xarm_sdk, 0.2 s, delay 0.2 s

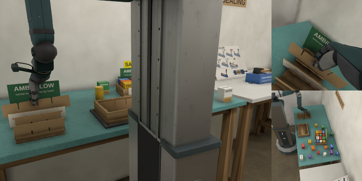R 246 -440 81, 16 3 -99, 13 -99 -1, 0, tips 17 42 122, 22 57 125, 5 55 124. Base. Camera 155 414 322, -37 -90 -25, -92 38 0
arm.set_servo_cartesian([246.2, -440.5, 81.0, -179.6, -9.5, 7.6])
arm.set_gripper_position(0)
arm.move_thumb(16.6, 42.4, 122.3)
arm.move_index(22.1, 57.2, 125.4)
arm.move_middle(4.6, 55.4, 123.8)
base.move(0.0, 0.0, 0.0)

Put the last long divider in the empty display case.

arm.set_servo_cartesian([223.6, -431.3, 141.3, -170.9, 2.9, 25.0])
arm.move_thumb(16.9, 49.0, 120.1)
arm.move_index(21.9, 54.3, 124.5)
arm.move_middle(4.7, 52.4, 122.4)
base.move(-0.1, 0.0, 0.0)
